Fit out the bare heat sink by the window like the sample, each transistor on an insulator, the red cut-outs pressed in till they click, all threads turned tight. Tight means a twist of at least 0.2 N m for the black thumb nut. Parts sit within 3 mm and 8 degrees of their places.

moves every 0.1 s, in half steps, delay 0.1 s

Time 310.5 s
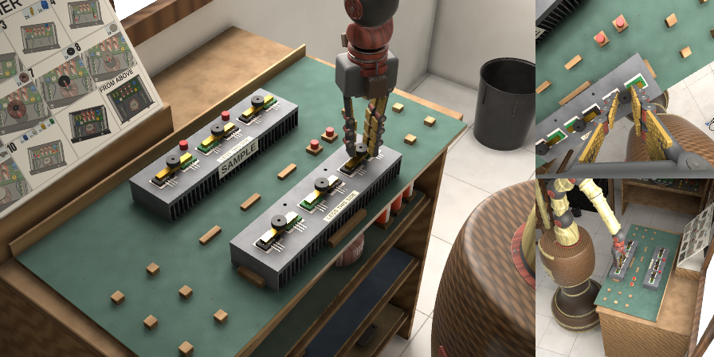C542 R535700492501600500600499502023e575548443

R501498497502618499500
R501498497502618499500
R501498497500618500500
R501498497500618500500
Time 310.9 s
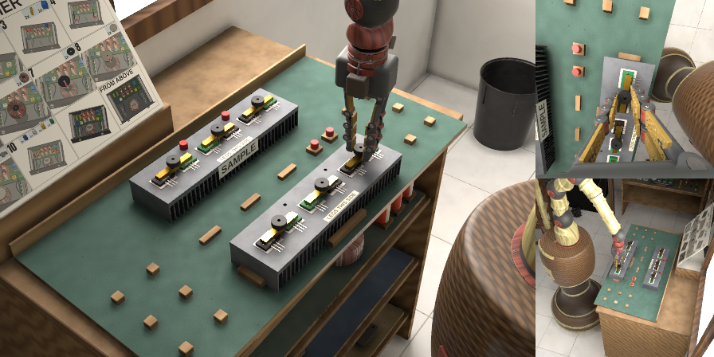C542 R535700492501600500576499435023e575548443

R502498499500618500500
R500498500500616500500
R500498500502616499500
R500498500502618499500
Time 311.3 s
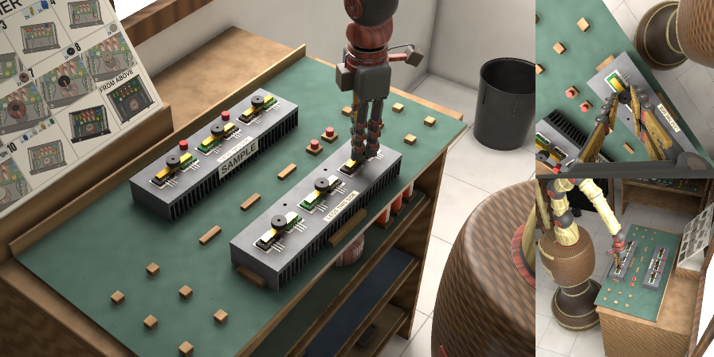C542 R535700492502600500495500400023e575548444

R500498500502618499500
R500498500503618501500
R502498499503618501500
R502498499503618501500
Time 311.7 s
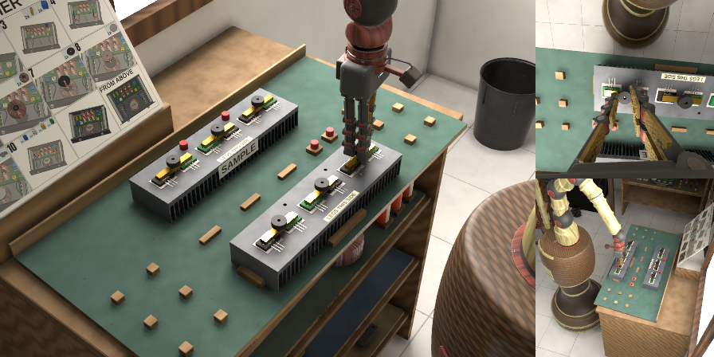C542 R535700492501600499423500436023e575548444

R502498499502616499500
R502498499502616499500
R502498499504618499500
R502498499504618499500
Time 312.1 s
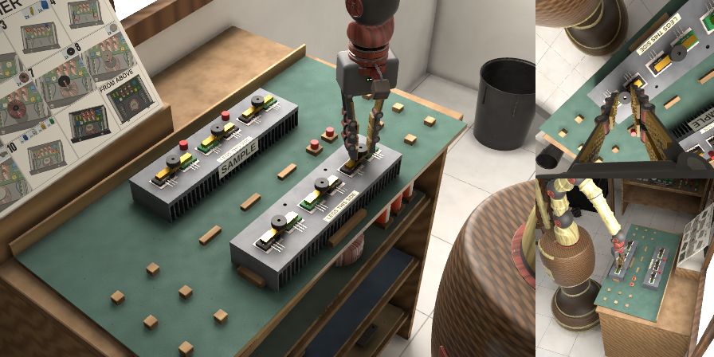C542 R535701492501600499400501502023e575548444

R502498499502616499500
R502498499502616499500
R502498499502618499500
R502498499502618499500
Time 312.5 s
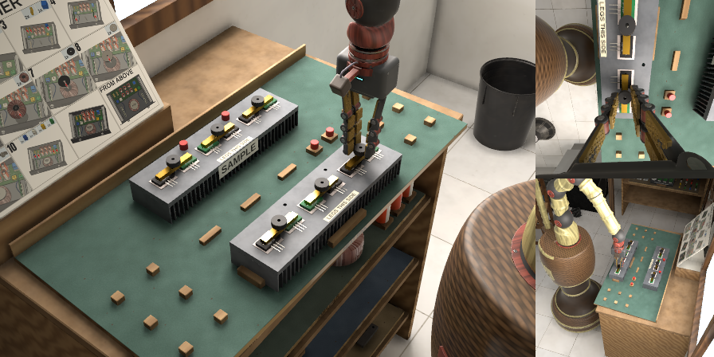C542 R535701492501600499433501575023e575548443

R502498499502618499500
R502498499502618499500
R502498499502618499510
R502498499502616499508
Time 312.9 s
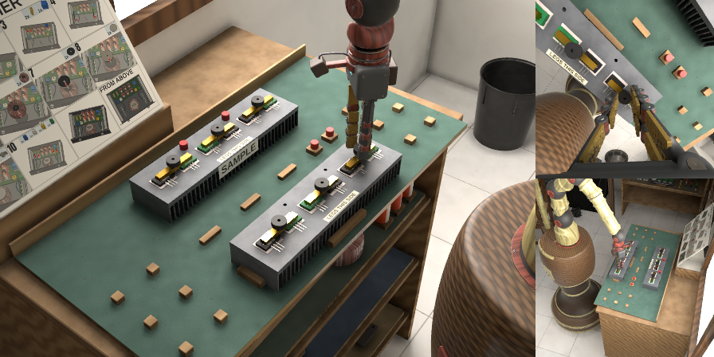C542 R535701492501600499510501600023e575548444

R504498499502610499500
R504498499502572499500
R503496497502530499500
R501496497
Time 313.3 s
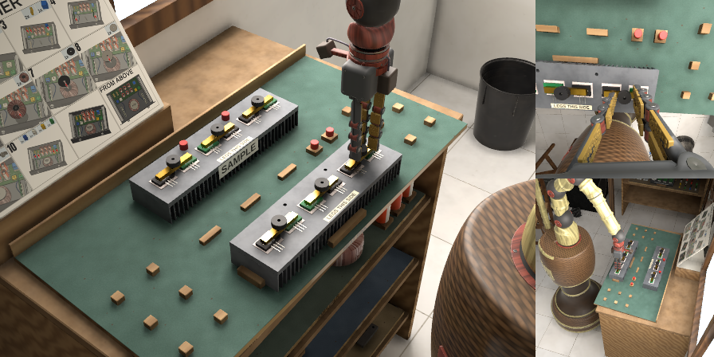C542 R535701492501600499558500581031e575548443

hold
hold
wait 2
R502496499500454500500
R502496499500408500500
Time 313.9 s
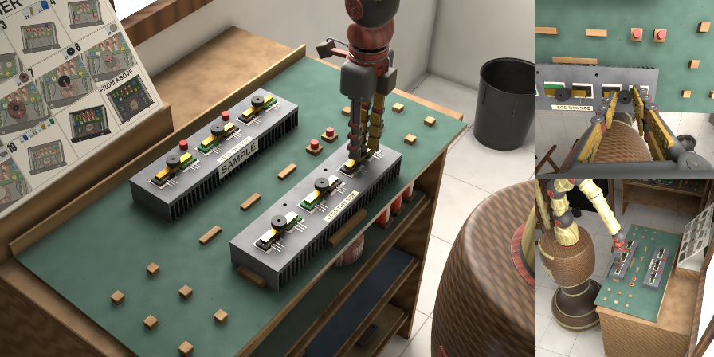C542 R535701492501600500557500582031e575548443

R502496499498384501500
R504498499498382501500
R504498500498382501500
R503498501498382501500
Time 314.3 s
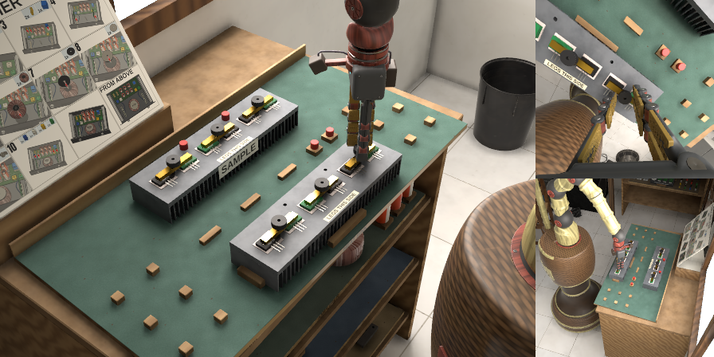C542 R535701492501600500480500598031e575548443

R502496499498382501500
R502496499498382501500
R502496499498382501500
R502498499499382503500
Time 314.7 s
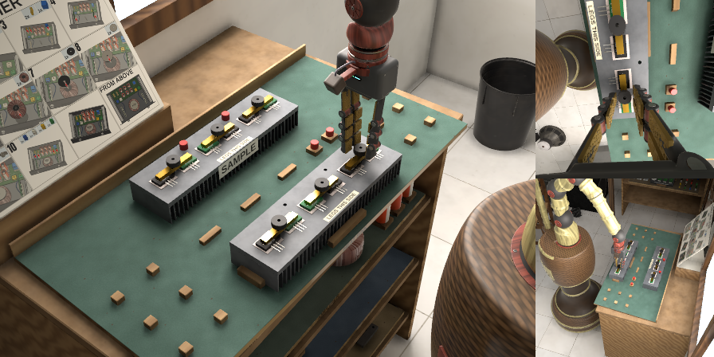C542 R535701492501600499415501552031e575548444

R502498499499382503500
R501498497500382500500
R500496500500382500500
R499496498500382500500
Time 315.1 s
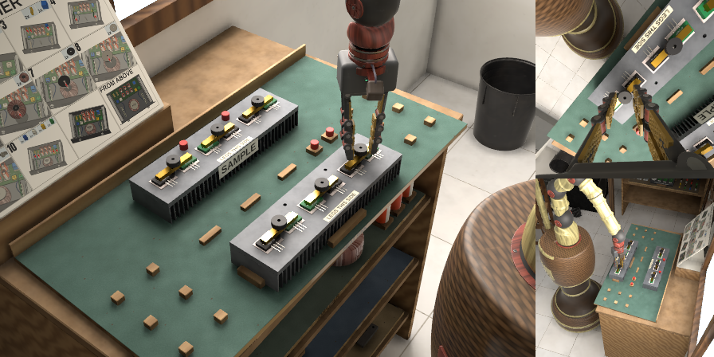C542 R535701492501600500404501473031e575548444

R502496499498384501500
R503496497498382501500
R504498499498382501500
R501498497500382500500
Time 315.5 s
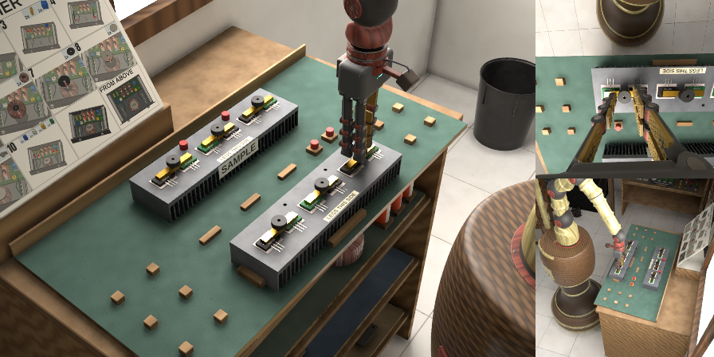C542 R535701492501600499464500407031e575548444

R501498497500382500500
R501496497498382501500
R504496499498382501500
R504496499498382501500
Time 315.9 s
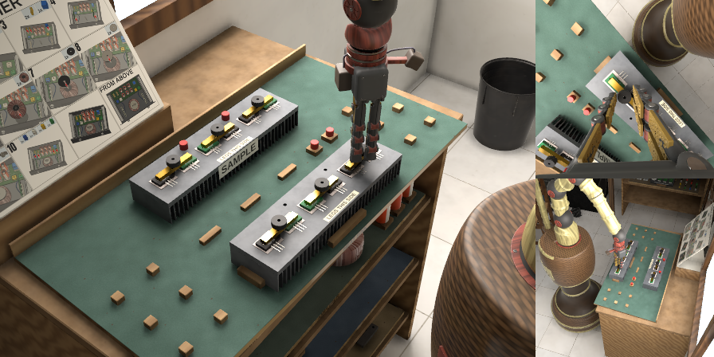C542 R534701492501600499535499406031e575548444

R504496499500382500500
R502496499500382500500
R502498499498382501500
R503498497498384501500
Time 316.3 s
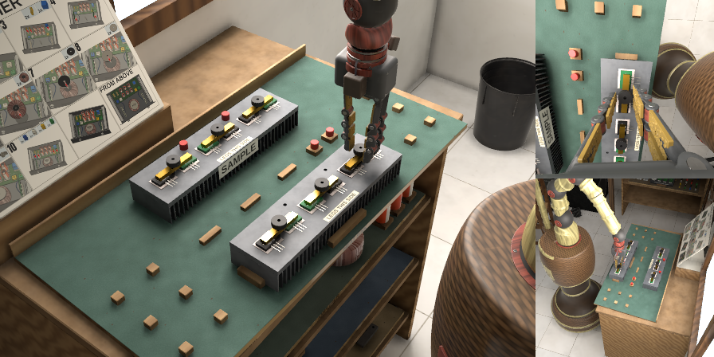C542 R535701492502600500593498462031e574548444

R504498499499384503500
R504496499499390503469
R504496499500432500500
R502496499500484500500
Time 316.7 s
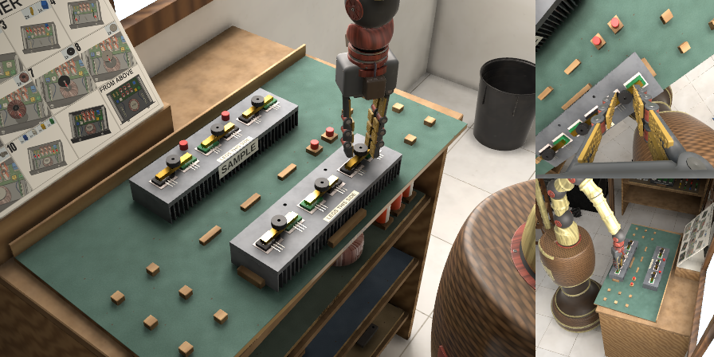C542 R535701492501600500593499538031e575548443

R501498497500546500500
R502498499500590500500
R502496499502612499500
R502496499502616499500
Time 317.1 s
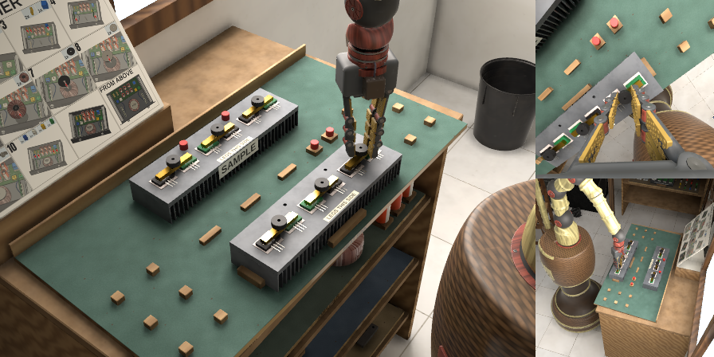C542 R535701492501600500600499501024e575548444

R502496499502618499500
R502496499502618499500
R502496499502618499500
R502496499502616499500
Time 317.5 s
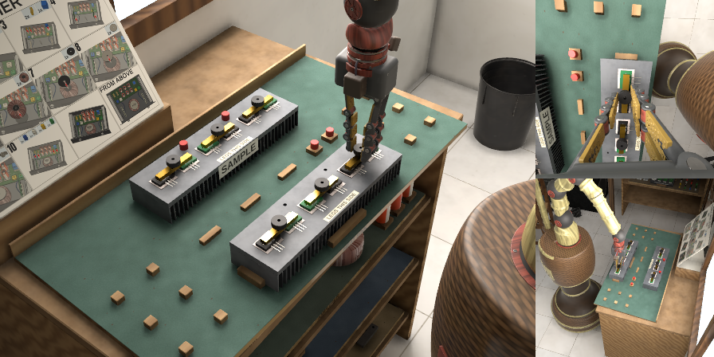C542 R535701492501600500569499428023e575548444

R502496499502616499500
R502496499502618499500
R502496499503618501500
R502496499503618501500
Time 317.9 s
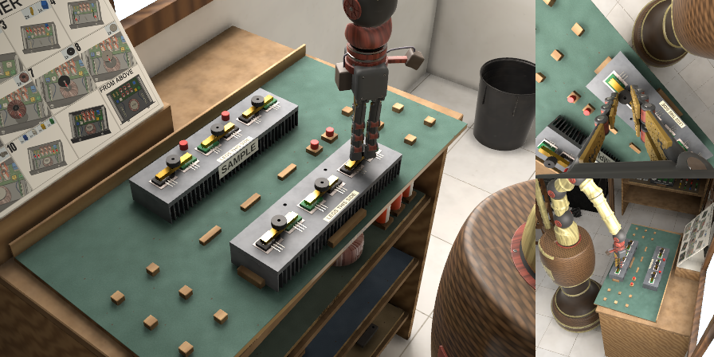C542 R535701492502600499494499400023e575548444

R502496499503618501500
R502496499502618499500
R502496499502616499500
R502496499502616499500
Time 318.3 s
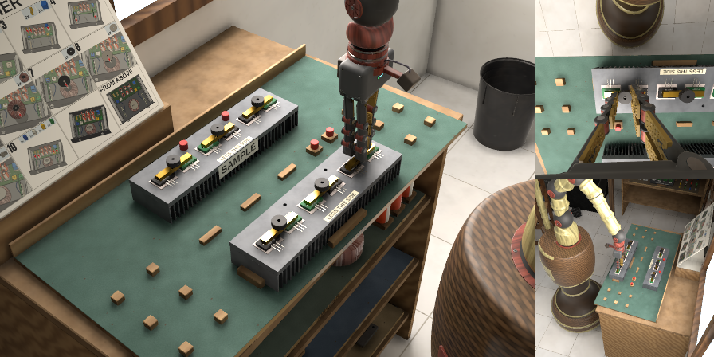C542 R535701492501600499423500436023e575548444

R502496499504618499500
R502496499504618499500
R502496499502616499500
R502496499502616499500
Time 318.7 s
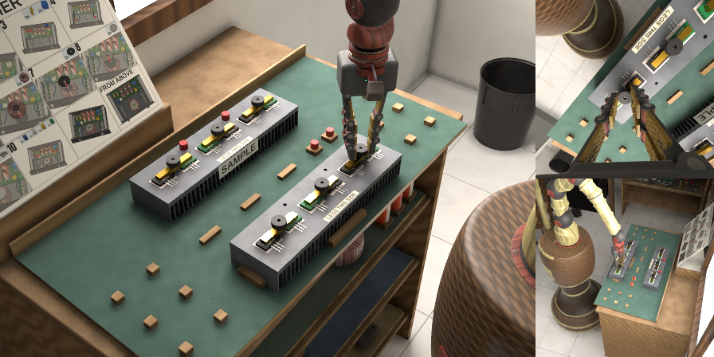C542 R535701492501600500401501513023e575548444

R502496499502618499500
R502496499502618499500
R502496499502618499500
R502496499502618499500
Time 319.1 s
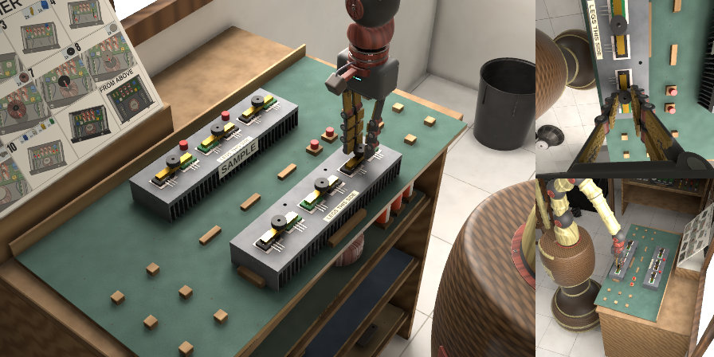C542 R535701492501600499441501581023e575548444

R502496499502616499500
R502496499502616499510
R502496499502618499508
R502496499502610499500
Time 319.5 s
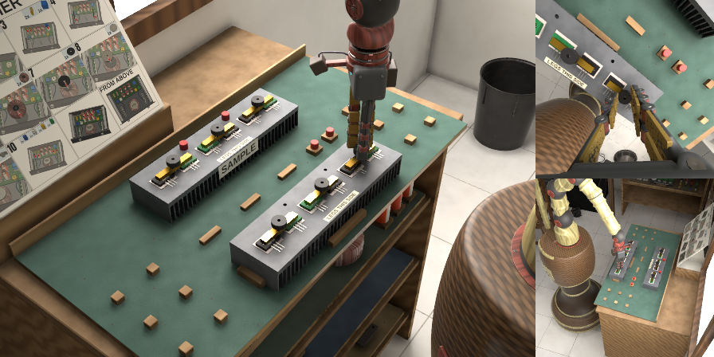C542 R535701492501600499519501598023e575548444

R502496499502572499500
R503498497502530499500
R503498497
hold
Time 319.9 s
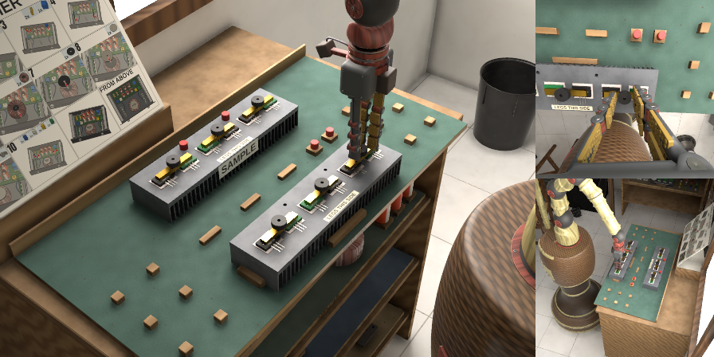C542 R535701492501600500558500581031e575548443

hold
hold
hold
R502498499500454500500
R504498499500408500500
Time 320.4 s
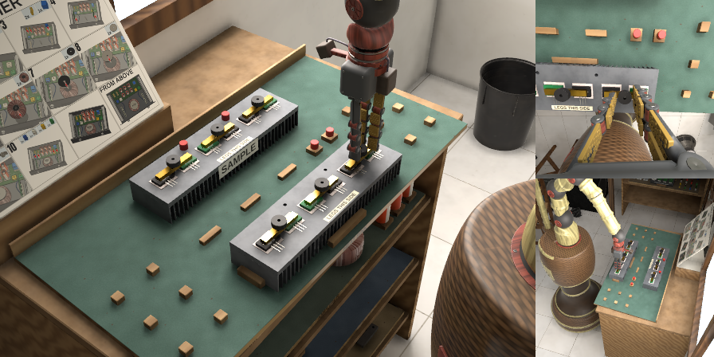C542 R535701492501600500541500591031e575548443

R502496499498384501500
R502496499498382501500
R503496501498382501500
R504498499498382501500
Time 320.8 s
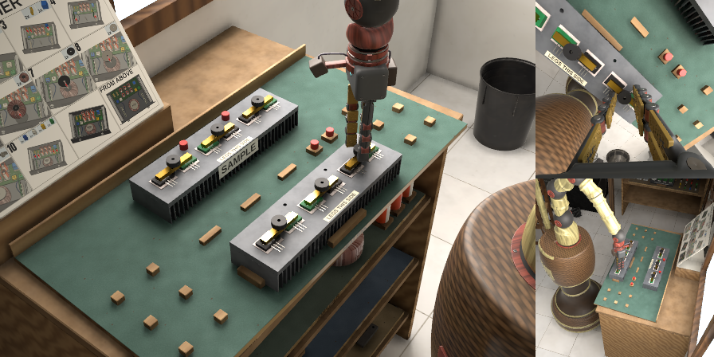C542 R535701492501600500471501596031e575548444

R502496499498382501500
R502496499498382501500
R502496499499382503500
R502498499498382501500
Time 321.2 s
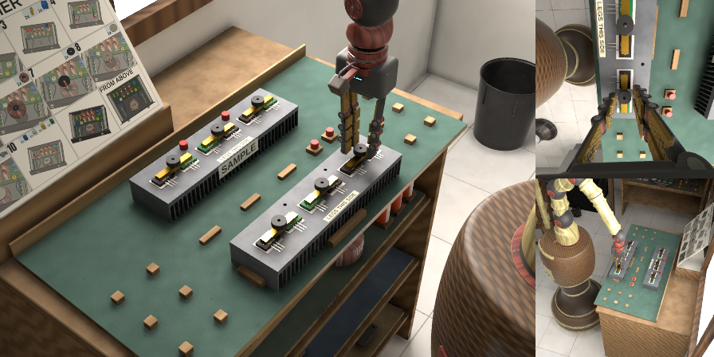C542 R535701492501600499410501543031e575548444

R502498499498382501500
R500498500500382500500
R502496499500382500500
R501496497498382501500
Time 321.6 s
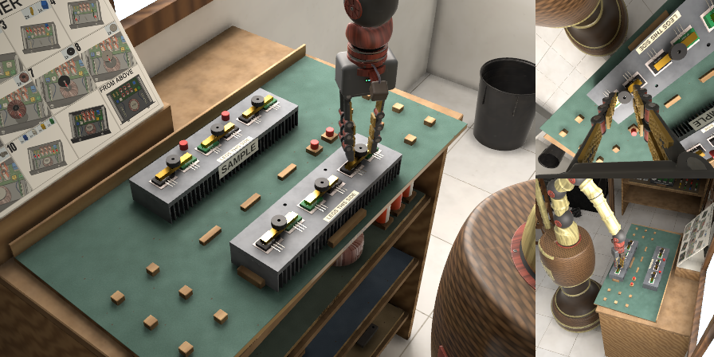C542 R535701492501600500407501463031e575548444

R501496497498382501500
R502498499498382501500
R501498497498382501500
R501496497498384501500
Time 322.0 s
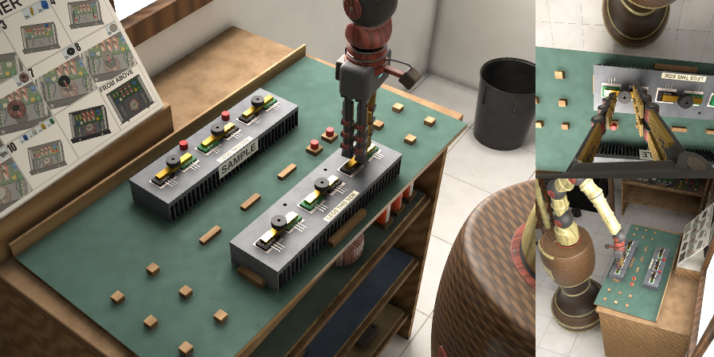C542 R535701492501600499465500407031e574548444

R503496497500384500500
R504496499501382502500
R504498499498382501500
R502498499498382501500
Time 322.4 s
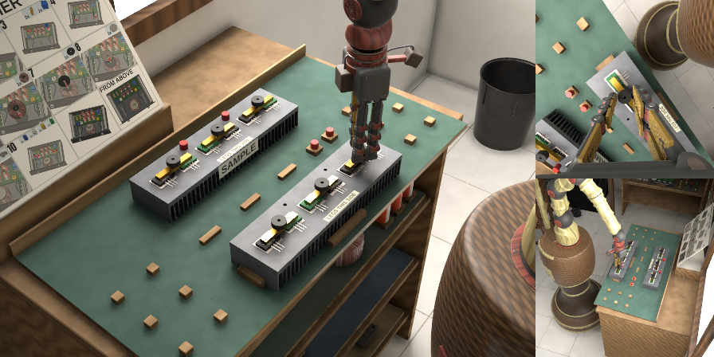C542 R535701492501600500544499410031e575548444

R502498499498382501500
R503496497498382501500
R503496497500382500500
R504496499501382502500
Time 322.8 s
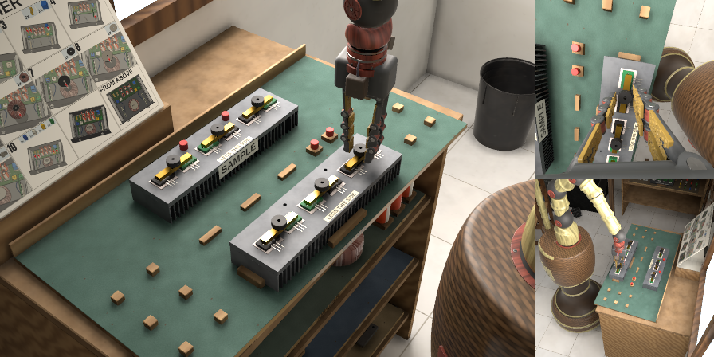C542 R535701492502600500596498472031e574548444

R504496499499382503500
R504496499498390501469
R502498499500432500500
R502498499500484500500
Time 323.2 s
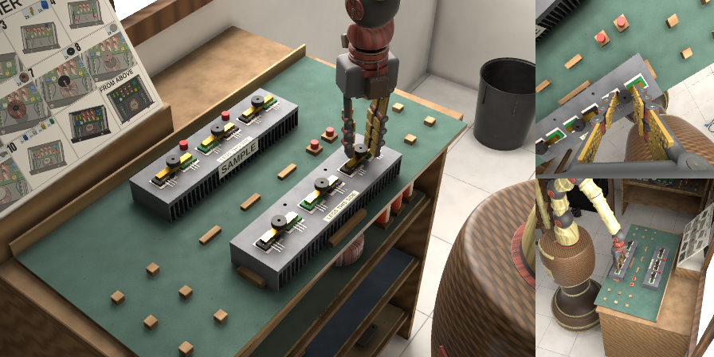C542 R535701492501600500591499540031e575548444

R502498499500546500500
R502496499500590500500
R502496499502614499500
R501496497502618499500
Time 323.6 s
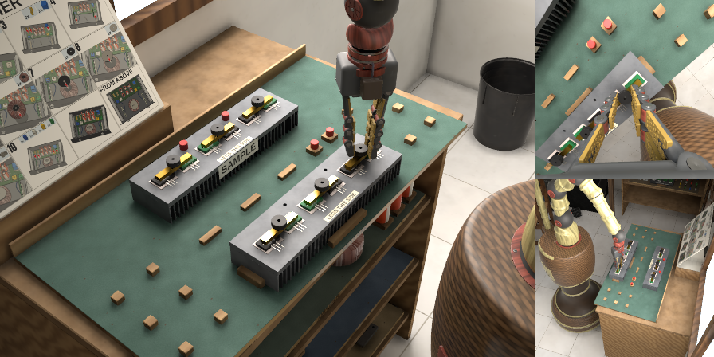C542 R535701492501600500600499491023e575548444

R501496497502616499500
R502496499502616499500
R502496499502618499500
R502496499502618499500
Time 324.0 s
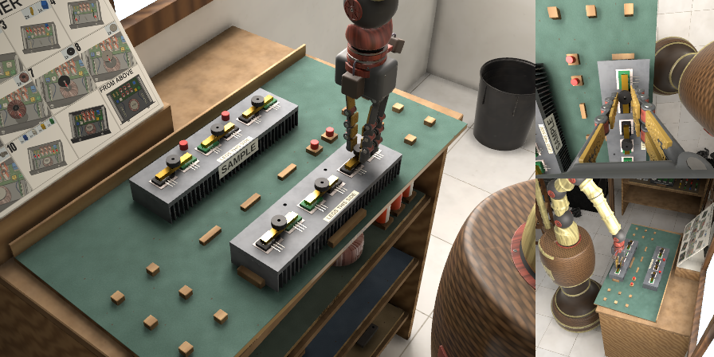C542 R535701492502600500562499421023e574548444

R502496499500618500500
R502496499503618501500
R502496499503616501500
R502496499502616499500
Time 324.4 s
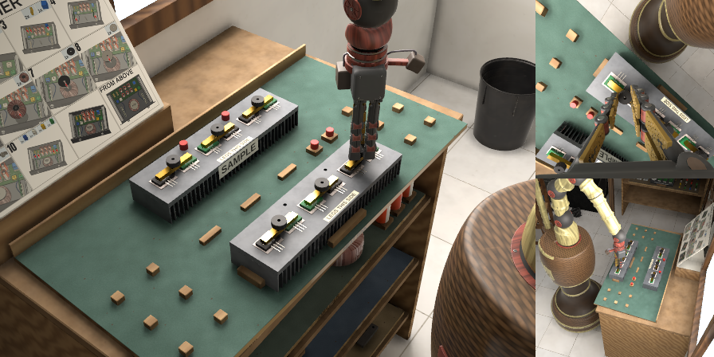C542 R535701492501600499475500403023e574548444

R502496499502618499500
R502496499502618499500
R502496499503618501500
R502496499503616501500
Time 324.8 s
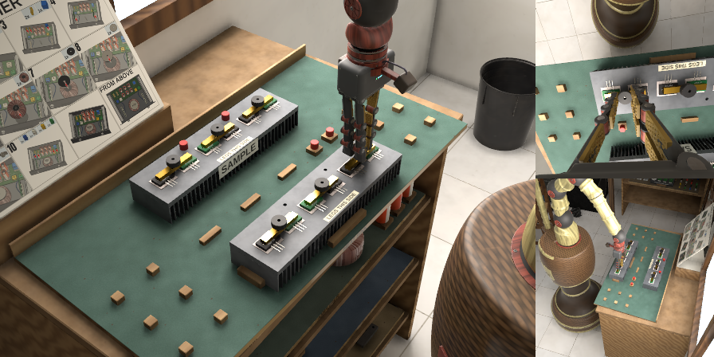C542 R535701492501600499417500444023e575548444

R502496499504616499500
R502496499502618499500
R502496499502618499500
R502496499502618499500
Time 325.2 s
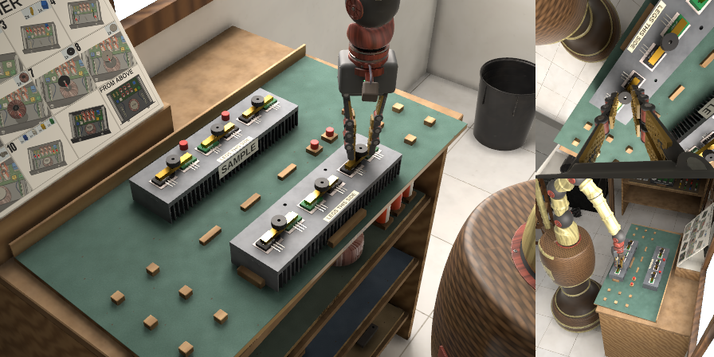C542 R535701492501600499403501523023e575548444

R502496499502618499500
R502496499502618499500
R502496499502616499500
R502496499502616499500
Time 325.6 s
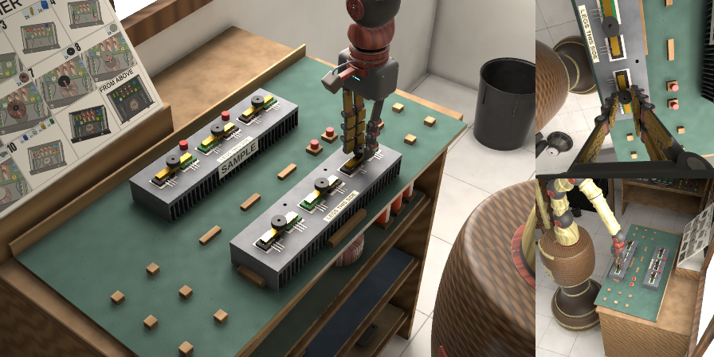C542 R535701492501600499450501587023e575548444

R502496499502618499500
R502496499502618499510
R502496499502618499508
R502496499502610499500
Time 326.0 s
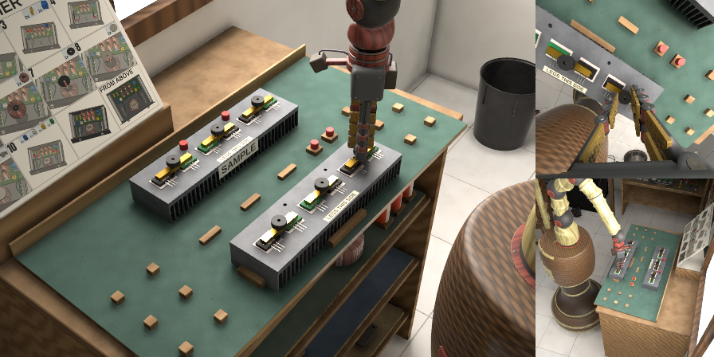C542 R535701492500600499529501596023e575548444

R502496499502572499500
hold
hold
hold
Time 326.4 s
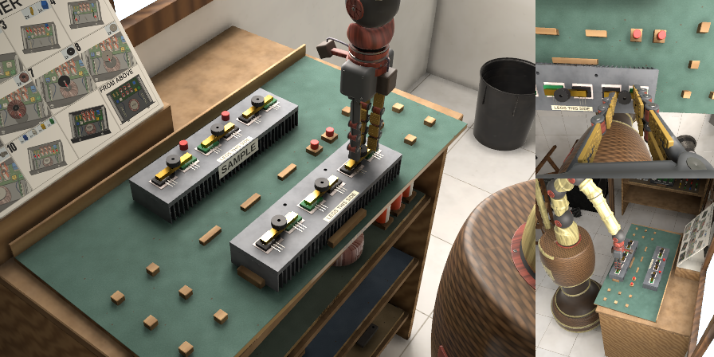C542 R535701492501600500558500582031e575548444

hold
hold
R504496499500456500500
R504496499500410500500
R502496499500384500500
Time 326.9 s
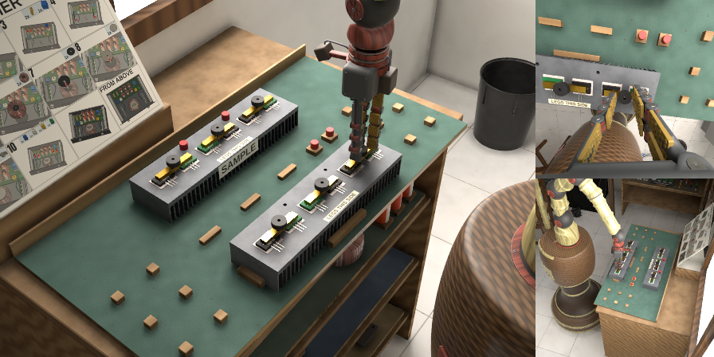C542 R535701492501600500532500595031e575548443

R502498499498382501500
R502498499498384501500
R503498501498384501500
R502496499498384501500
